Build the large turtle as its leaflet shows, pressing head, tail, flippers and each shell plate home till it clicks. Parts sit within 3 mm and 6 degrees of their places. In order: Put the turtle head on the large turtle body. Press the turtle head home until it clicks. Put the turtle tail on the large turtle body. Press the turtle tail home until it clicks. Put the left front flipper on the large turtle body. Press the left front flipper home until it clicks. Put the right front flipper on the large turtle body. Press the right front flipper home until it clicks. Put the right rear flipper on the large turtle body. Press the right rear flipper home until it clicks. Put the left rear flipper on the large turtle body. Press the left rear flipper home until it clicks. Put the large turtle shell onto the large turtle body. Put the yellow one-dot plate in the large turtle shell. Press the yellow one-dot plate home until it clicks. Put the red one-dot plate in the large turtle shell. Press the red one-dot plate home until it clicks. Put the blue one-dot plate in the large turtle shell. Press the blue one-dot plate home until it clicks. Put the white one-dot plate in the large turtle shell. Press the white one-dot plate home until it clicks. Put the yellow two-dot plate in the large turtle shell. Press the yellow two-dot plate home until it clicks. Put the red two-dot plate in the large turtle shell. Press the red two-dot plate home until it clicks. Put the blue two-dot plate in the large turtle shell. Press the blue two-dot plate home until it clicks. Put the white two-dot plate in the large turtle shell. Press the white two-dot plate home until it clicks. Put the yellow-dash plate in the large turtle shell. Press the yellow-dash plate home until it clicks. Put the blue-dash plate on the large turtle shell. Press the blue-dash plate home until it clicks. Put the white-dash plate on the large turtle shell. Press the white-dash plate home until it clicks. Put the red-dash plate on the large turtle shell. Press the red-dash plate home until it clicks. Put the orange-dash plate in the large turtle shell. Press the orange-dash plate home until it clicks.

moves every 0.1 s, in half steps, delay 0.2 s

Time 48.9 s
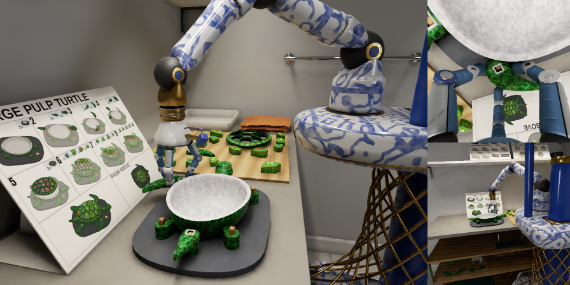C517 R476571414499600500408499461052t500466646i531516646m472516646e531459449

Rt500499500i501501500
R500494500t500498500i501501500
R500486500i500501500m499501500
R501478502i500501500
R501472502
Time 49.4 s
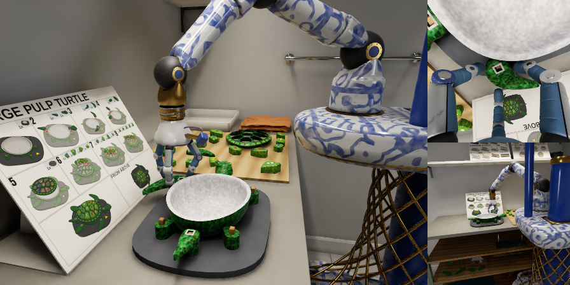C517 R476569414499600500408499461056t500464646i532517646m469518646e532458449

R500476500
hold
R502496499
hold
hold
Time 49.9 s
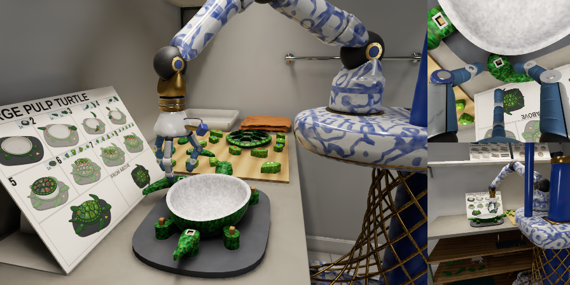C517 R476565414499600500408499461057t500463646i532518646m468518646e533456450

R500500500
Rt500501500i498499500m502499500
R502500499t500504500i496498500m504498500
hold
R503500497i496498500m504498500
R505500496t500503500i496498500m504498500
R505500496t500503500i496498500
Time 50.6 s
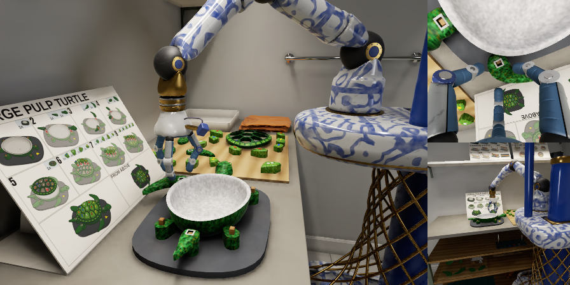C517 R476565414499600500408499461050t500467646i529516646m472516646e533456450

R505498496499500498500t500503500i496498500m503498500
R505498496t500503500i496498500m503498500
R507500496t500503500i496498500m503498500
R507500496t500503500i496498500m503498500
R505498496t500503500i496498500m503498500
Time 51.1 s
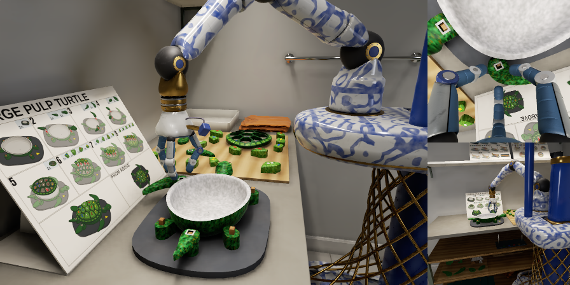C517 R478565413500600500408500461040t500471646i523513646m476514646e533455449

R503498497t500503500i496498500m503498500
R505500496t500503500i496498500m503498500
R505500496t500503501i496497500m503498501
Rt500503501i496497500m503498501
R504500499499500498500t500504500i496497500m504498500
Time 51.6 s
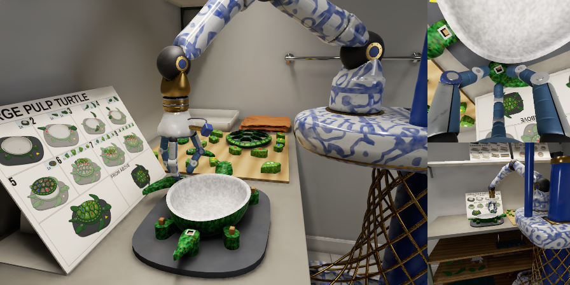C517 R479565412500600500408500461029t500475646i518511646m480511646e534454449

Rt500505500i496498500m505497500
R502504499t500505500i496498500m505497500
R502510499t500504500i496498500m505498500
R500518500t500505500i496498500m505497500
R500522500t500505500i496497500m505497500
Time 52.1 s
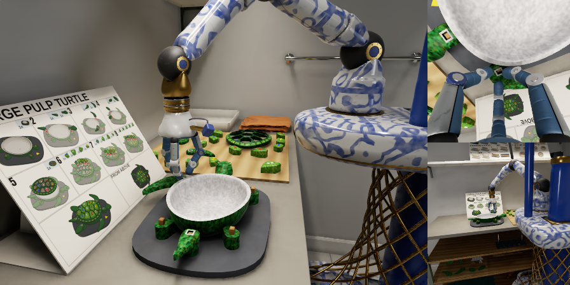C517 R480566411500600500408500461017t500482647i512507647m486508647e534455449

R500524500t500505500i496497500m505497500
R504530501t500505500i495498500
R504530501t500505500i495498500m505498500
R504528501t500506500i494497500m506498500
R502510499t500507499i494497499
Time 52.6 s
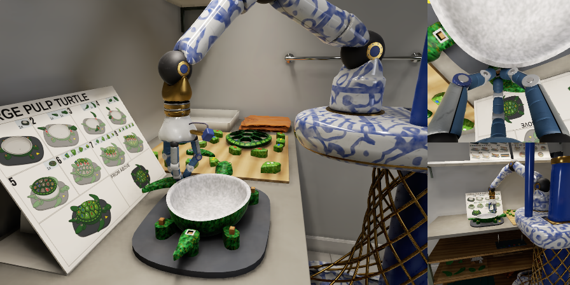C517 R479567411499600500408499461009t500486647i510505647m489505647e533456448

R502492499t500508499m507497499
R501480502t500505498m504498498
R503472501t500512493i483490489m515491490
Rt500522486i472483477m527485478
R500494500t500528480i465480467m534481468
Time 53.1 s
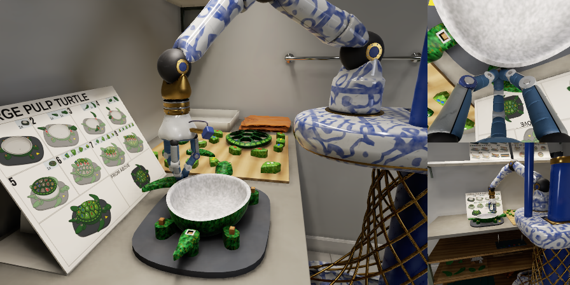C517 R480565411500600500408500461000t500492647i507504648m493503648e534454449

Rt500527481i467480468m533482469
hold
R500498500t500525482i468481469m532482470
R499484504t500512490i480488482m520489483
R500470513t500487499i507503497m493504497
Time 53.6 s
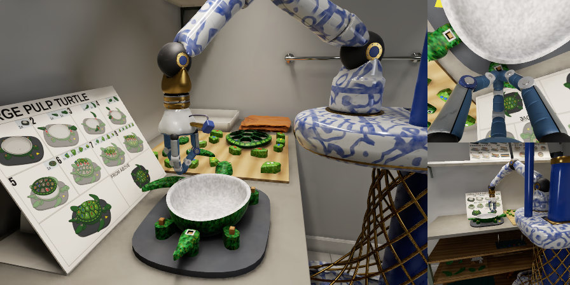C517 R480563411500600500408500461000t500494646i505503647m495502646e534453449

R502470531500508500500t500469501i528514500m476514500
R503480549500520500500i529516501m473516501
R504492577500538500500t500478501m476514502
R504504596500554500500m487508501
R505510606500568500500t500497500i504503500
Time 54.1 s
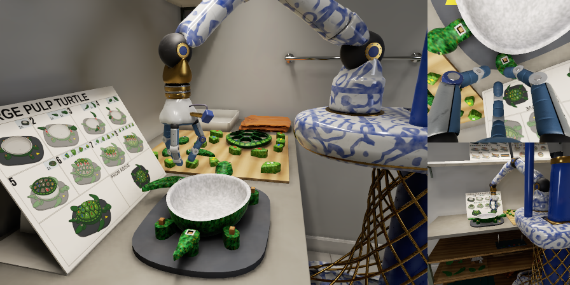C517 R480558419500600500405500470046t500466647i527514647m474514646e538448454

R504512604502576499500m498501500
R505512599502578499500e505492534
R504514597500578500500m501500500e504496532
R504514597500578500500t500501500i499500500e503496528
R503512594502578499500e501500523
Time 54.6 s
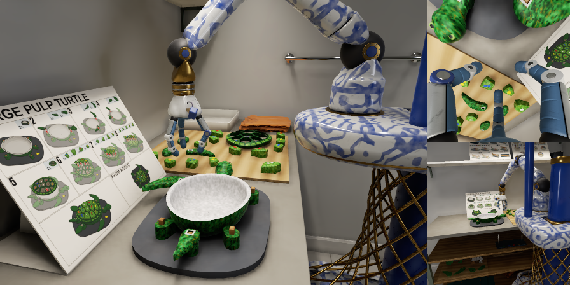C517 R481561445500600500405500533061t500461647i534519647m466519646e540444463

R504512591502576499500
R504514597502578499500
R505514601500576500500
R505516606501574502500
R504518604503568501500
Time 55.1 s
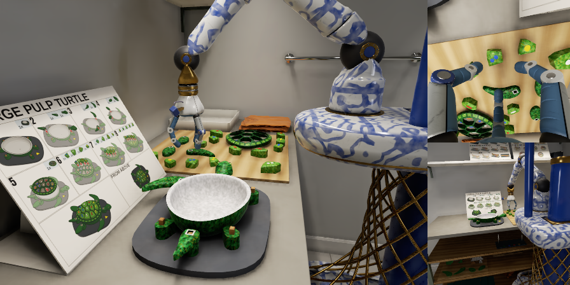C517 R481564470500600500449501586060t500462647i533519647m467519647e539445470

R504520596502556499500
R503524568500534500500
R503528541500514500500
R501518516
hold
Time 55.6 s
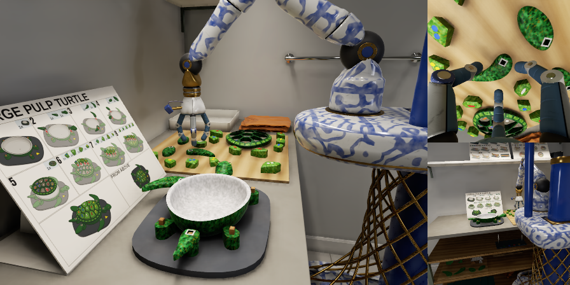C517 R482570493500600499495501600060t500462647i533519647m467519647e537450478

R500500500
hold
R500502500
R503514497500502500500
R505528496500504500500
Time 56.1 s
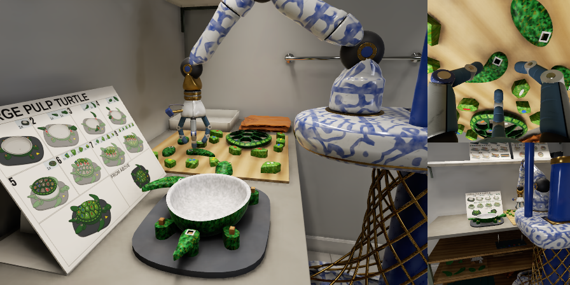C517 R482572495500600500495500600060t500462647i533519647m467519647e536451478

R505536496
R504536499
R500520500
R500508500
hold
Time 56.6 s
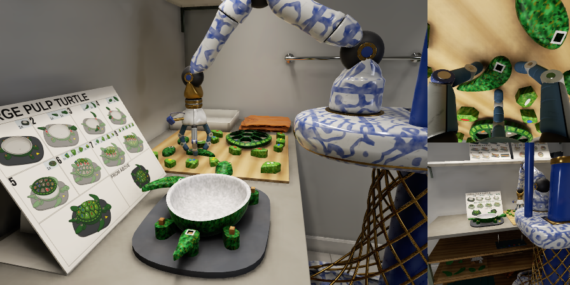C517 R483579494500600500497500600060t500462647i533519646m467519647e534455478

hold
Rt500506500i496498500m505497500
R500502500t500511500i491495500m510495500
Rt500508500i493496500m508496500
Rt500503499i495497499m505497499
R502502499500500500500t500504498i494496498m507496497
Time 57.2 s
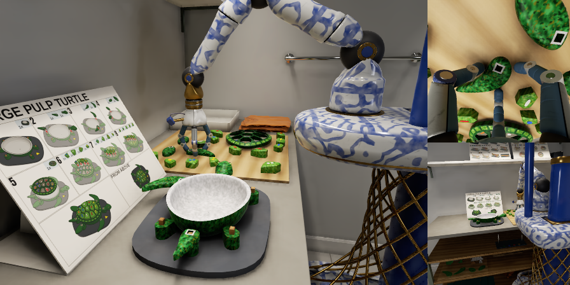C517 R483579494500600500497500600049t500469647i529516646m472517647e534455478

hold
R501490497t500507498i492496498m507495498
R504472494
R512460486
R523458474500502500500i494496498
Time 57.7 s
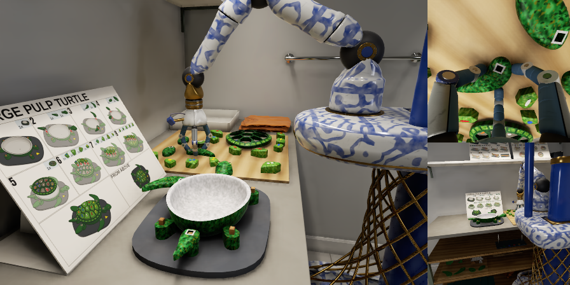C517 R483578494500600500497500600047t500469646i527515646m473516646e535453478

R538468456500504500500
R554476438500508500500
R564482425499510498500
R571486414499510498500
R575490408499512498500
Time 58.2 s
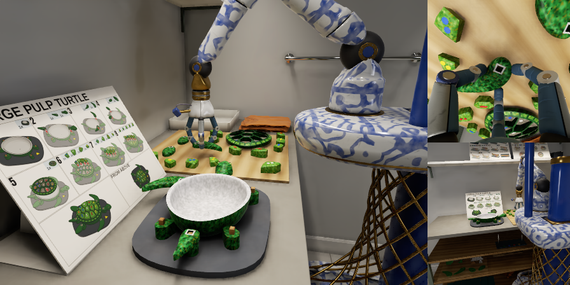C517 R493569483499600500501500600046t500469646i527516646m473516646e542441469

R574490405499514498500
R569488402499514498500
R567488401499516498500
R564488399500516500500
R559488397500516500500
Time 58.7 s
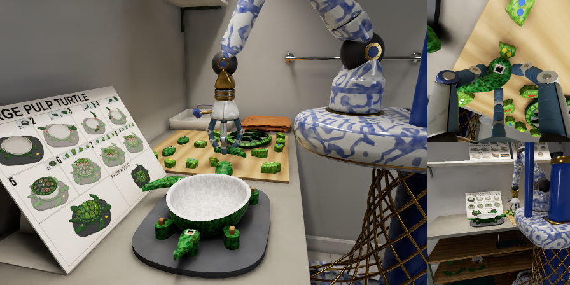C517 R511566459499600500512500599046t500469646i527516646m473516646e552432454

R554488394499514498500
R547488392499514498500
R541486388497512499500e541492445
R535486388498512501500i494495499m507494498e540496447
R526488393500510500500e534502449
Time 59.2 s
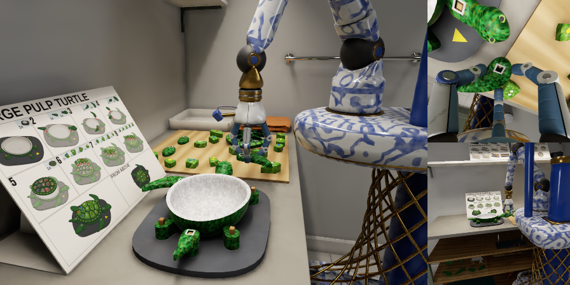C517 R526563431499600500526500597046t500469646i527516646m473516646e564428437

R519492401500508500500
R513504422499506498500
R507518451
R503520478
R500512494498500501500
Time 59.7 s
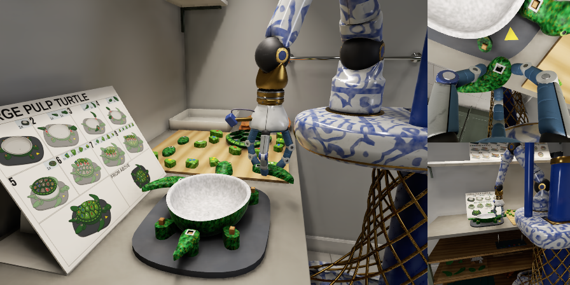C517 R532562407500600500533500594046t500469646i527515647m473515647e570431425

hold
hold
hold
R489502493t500510498i490492496m511492496
R479506486500498500500t500514496i485489493m516489493
